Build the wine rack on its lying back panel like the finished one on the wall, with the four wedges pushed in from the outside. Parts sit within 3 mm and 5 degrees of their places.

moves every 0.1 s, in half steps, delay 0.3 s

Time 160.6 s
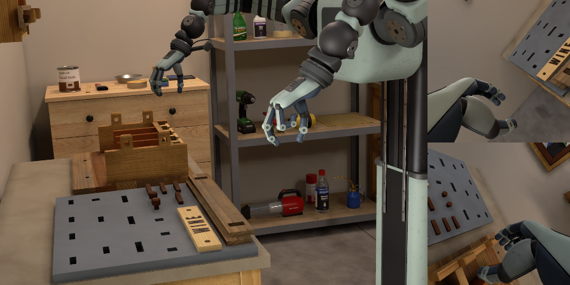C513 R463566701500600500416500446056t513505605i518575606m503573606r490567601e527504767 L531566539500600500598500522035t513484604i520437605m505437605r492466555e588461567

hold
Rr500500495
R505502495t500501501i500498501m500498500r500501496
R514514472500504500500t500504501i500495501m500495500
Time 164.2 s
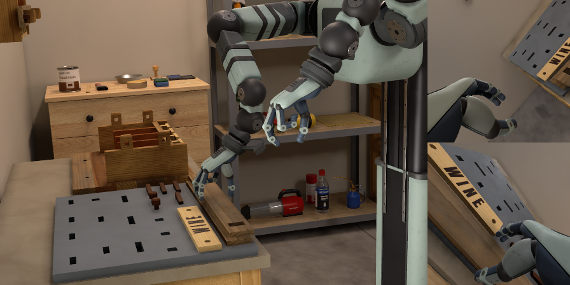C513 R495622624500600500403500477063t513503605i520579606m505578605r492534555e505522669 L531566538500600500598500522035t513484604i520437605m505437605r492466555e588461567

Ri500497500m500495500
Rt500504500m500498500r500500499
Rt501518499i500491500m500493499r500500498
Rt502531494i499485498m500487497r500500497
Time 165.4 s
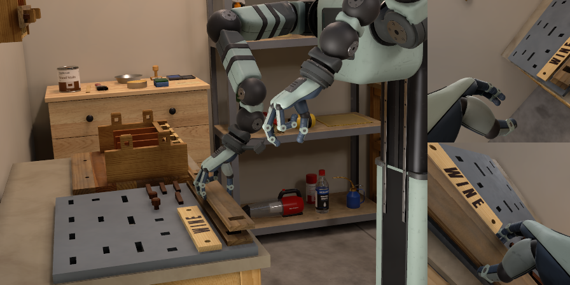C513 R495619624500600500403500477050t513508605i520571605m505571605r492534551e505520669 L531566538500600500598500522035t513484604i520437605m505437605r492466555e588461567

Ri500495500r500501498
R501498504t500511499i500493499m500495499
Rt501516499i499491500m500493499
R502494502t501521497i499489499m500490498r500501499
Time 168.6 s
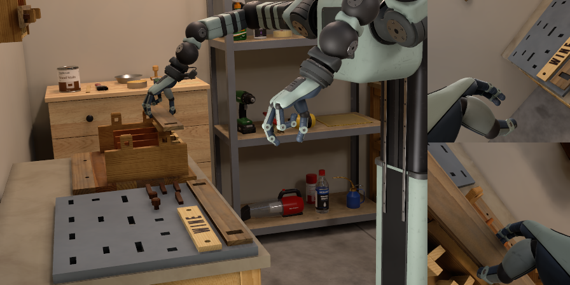C513 R451587736501600503403501478051t513507605i520570605m505571605r492537547e533518772 L531566539500600500598500522035t513484604i520437605m505437605r492466555e588461567

R493508525504500503500i499492499m500493499
hold
hold
R504496499500500500500
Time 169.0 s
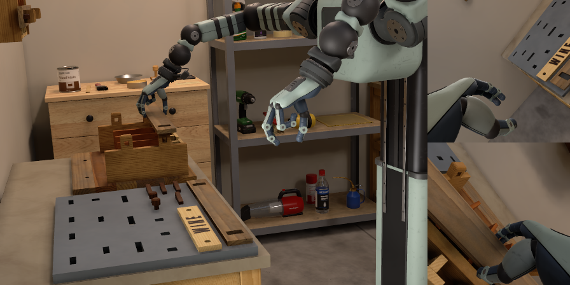C513 R446589748500600504403501477051t513507605i520570606m506571605r492537547e533518772 L531566539500600500598500522035t513484604i520437605m505437605r492466555e588461567

hold
hold
hold
Rm499494499
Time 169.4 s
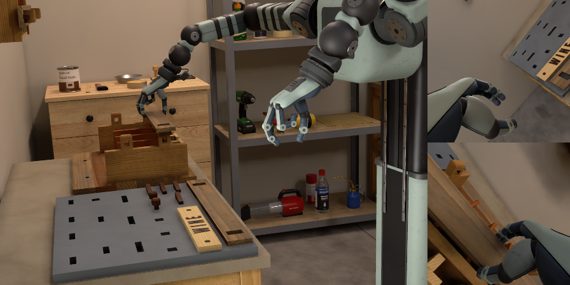C513 R446589748500600504403501477051t513507605i520570605m506571605r492537547e533518772 L531566539500600500598500522035t513484604i520437605m505437605r492466555e588461567

R504496497t502514499
R507496495i499493500
hold
Rt501515499
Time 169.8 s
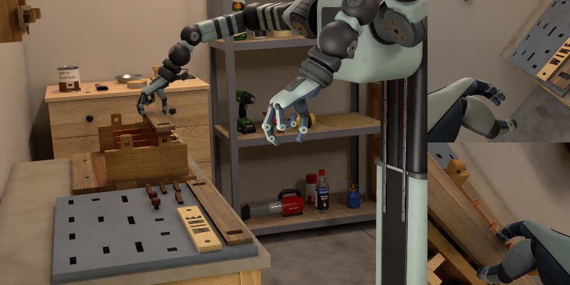C513 R446590748500600505403501477051t513507605i520570605m505571605r492537547e533518772 L531566539500600500598500522035t513484604i520437605m505437605r492466555e588461567

R502494498t500516499i500491500m500493499
Rt500517498i500491499
R502498498498500500500t500518498i500490499m500492499
R504506499496498499500
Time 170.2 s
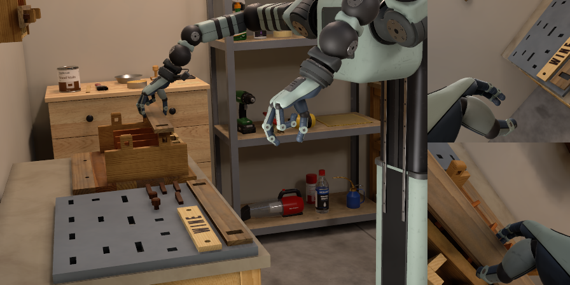C513 R446590748500600505403501477051t514507605i519571606m505570605r492537547e533519773 L531566539500600500598500522035t513484604i520437605m505437605r492466555e588461567

R506512501498496500500t500517498i499491499
R504514501t500516499m500493499
R502516498t500515499i499492500
R502520498498500500500m500494499
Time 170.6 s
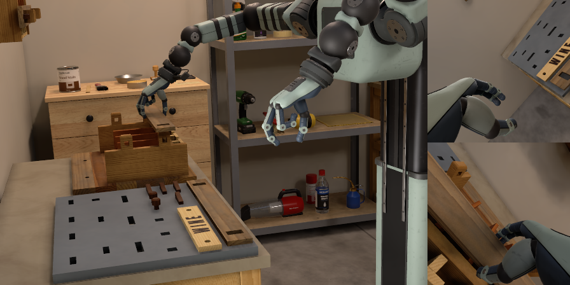C513 R447591748500600503403501476051t513507605i520570605m505570605r492537547e533519772 L531566539500600500598500522035t513484604i520437605m505437605r492466555e588461567

R504526499
R504526499t500517498i500491499m500493498
R504526499t501519498i500490499m500492498
R502526498
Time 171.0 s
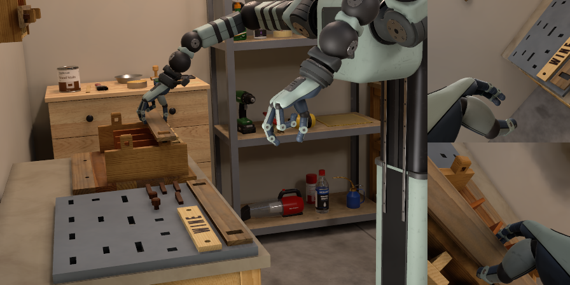C513 R446595748500600502403501475051t513507605i519571606m505570605r492537547e531517772 L531566539500600500598500522035t513484604i520437605m505437605r492466555e588461567

R502522498t500518498
R504512499t500517498i499491499m500493499
Rt500516498
Rt500516499i500493500m500494500
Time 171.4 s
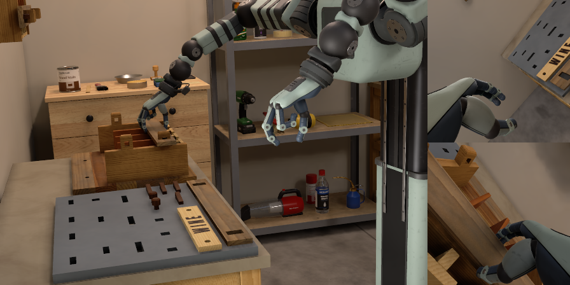C513 R446602748500600502403501475051t513507605i520570606m505570605r492537547e528516770 L531566539500600500598500522035t513484604i520437605m505437605r492466555e588461567

Rt500515499
Rt500510500i500495500m500496500
R504500501t500502500i500499500m500499500
R504498501t500499500i499500500m500501500
Ri500501500
Ri500501500m500501500
Rt500499500i500501500m500501500
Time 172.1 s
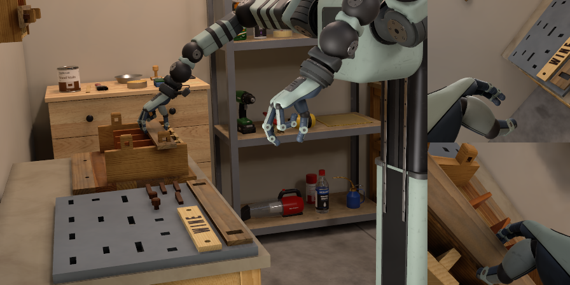C513 R446603747500600502403500475052t513505604i519570606m505570605r492537547e527515769 L531566539500600500598500522035t513484604i520437605m505437605r492466555e588461567

R504488499t500497500i500504500m500504500
R504466499t500493500i500508500m500509500r500499503
R505446491t500493500i500509500m500509500r500499504
R517440464r500499504
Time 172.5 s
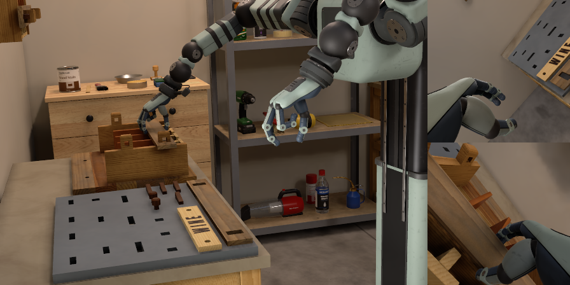C513 R446603748500600502403501475055t513504604i519572605m505572605r492537547e527515769 L531566539500600500598500522035t513484604i520437605m505437605r492466555e588461567

R529446437i501503500r500499504
R536464416r500499504
R537482406
R537494404t500501500r500499502e470466482
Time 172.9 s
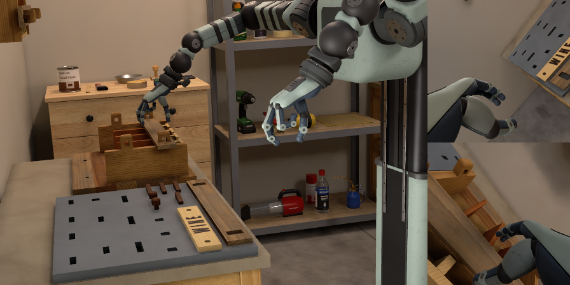C513 R448593744500600502403501475071t513497604i519581606m505581605r492535551e532518772 L531566539500600500598500522035t513484604i520437605m505437605r492466555e588461567

R539498402e459460472
R539498402
R539496404
R539496404
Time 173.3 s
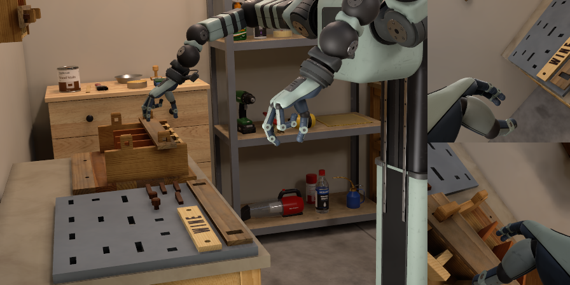C513 R456589722500600502403501476072t513497604i520582606m505581605r492534555e528512769 L531566539500600500598500522035t513484604i520437605m505437605r492466555e588461567

R539498404498502500500
R539498404
R539498406e440468405
R537498406e445474398
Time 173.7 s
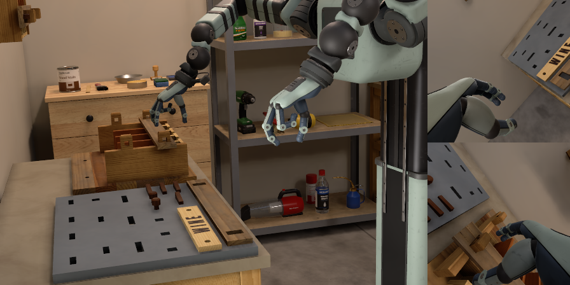C513 R463589703500600502403501475072t513497604i520582606m505581605r492534555e518504760 L531566539500600500598500522035t513484604i520437605m505437605r492466555e588461567

R537498408e453478387
R537498406500502500500e461478382
R537498404e470486375
R535496406
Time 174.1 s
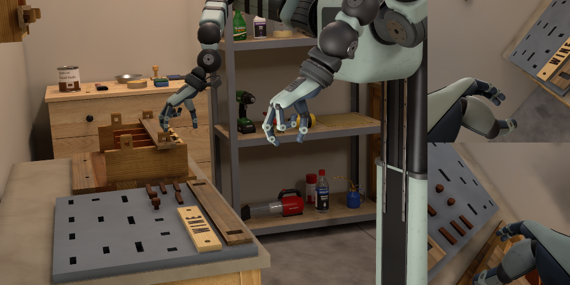C513 R471589682500600501403501476072t513497604i520582606m505581605r492534555e506496740 L531566538500600500598500522035t513484604i520437605m505437605r492466555e588461567

R537498406
R537500406498502500500
R537504408
R535512408e512522399
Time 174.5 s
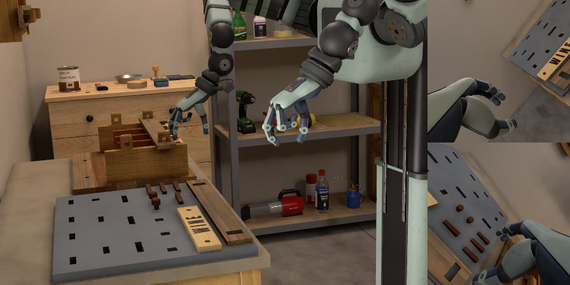C513 R480589658501600501403501477072t513497604i520582606m505581605r492534555e499492706 L531566538500600500598500522035t513484604i520437605m505437605r492466555e588461567

R532528413e513538407
R527554431
R519576452
R509590477
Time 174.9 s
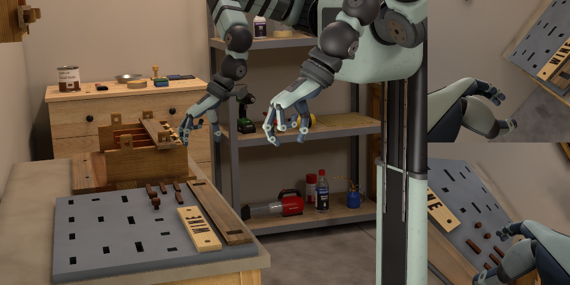C513 R487590639501600501403501478072t513497604i520582606m505581605r492534555e501493688 L531566538500600500598500522035t513484604i520437605m505437605r492466555e588461567

R503590496
R502578502
R501556504
R502528502
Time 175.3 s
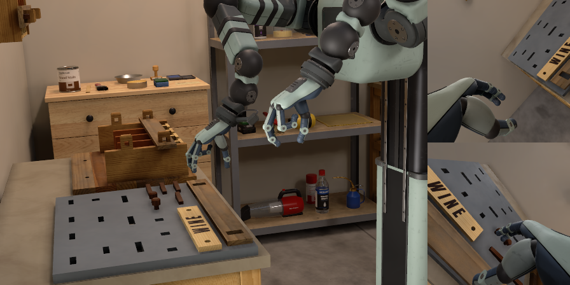C513 R492609627501600501403501478072t513497604i520582606m505581605r492534555e504510672 L531566538500600500598500522035t513484604i520437605m505437605r492466555e588461567

hold
hold
hold
hold
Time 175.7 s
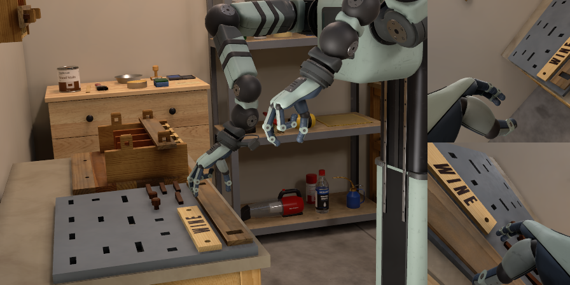C513 R492619627501600500403501477072t513497604i520582606m505581605r492534555e504516671 L531566538500600500598500522035t513484604i520437605m505437605r492466555e588461567

hold
R499498506
R499498508
hold
hold
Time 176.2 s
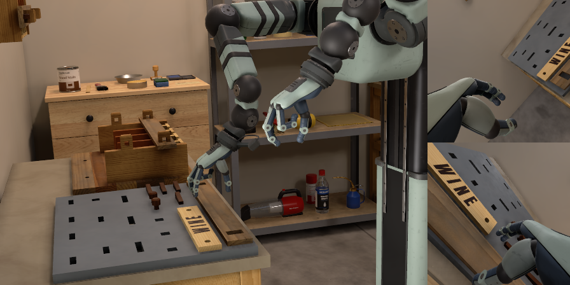C513 R492619627500600500403501477072t513497604i520582606m505581605r492534555e504516671 L531566538500600500598500522035t513484604i520437605m505437605r492466555e588461567

hold
R502518502
R503536504
R507534505
R512524504
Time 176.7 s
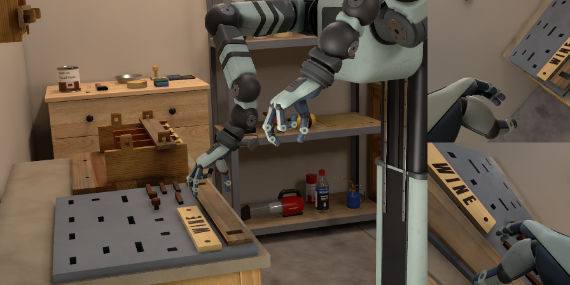C513 R491619628500600500403500477072t513497604i520582606m505581605r492534555e504517671 L531566538500600500598500522035t513484604i520437605m505437605r492466555e588461567

R517514506
R522504505
R515498492
R505498476t500502500i500501500e508510489
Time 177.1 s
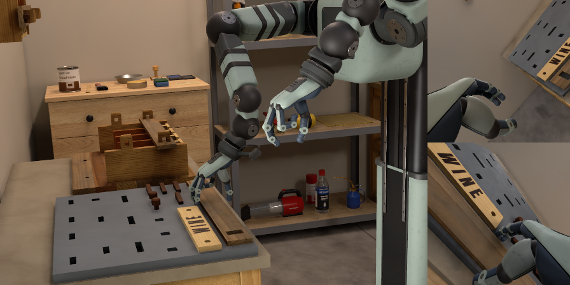C513 R493626628501600500403501477072t513497604i520582606m505581605r492534555e505522670 L531566538500600500598500522035t513484604i520437605m505437605r492466555e588461567

R503500466500502500500t500506500
R507500463t500509500
R505498475t500505500
Rt500505500
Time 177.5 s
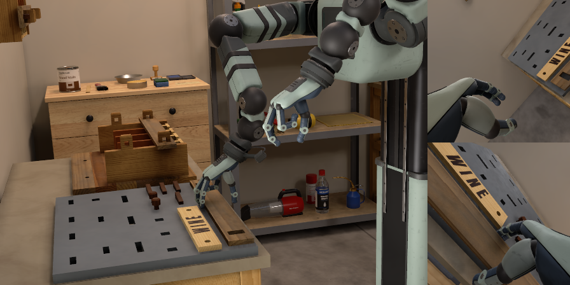C513 R495626626500600500403500477072t513498604i520583606m505582605r492534555e506523668 L531566538500600500598500522035t513484604i520437605m505437605r492466555e588461567

R502498502i500499500m500498500
Rt500514499i499493501m500492500r500500499
Rt500502500i500498500m500497500r500500501
Ri500496499m500496500r500500501
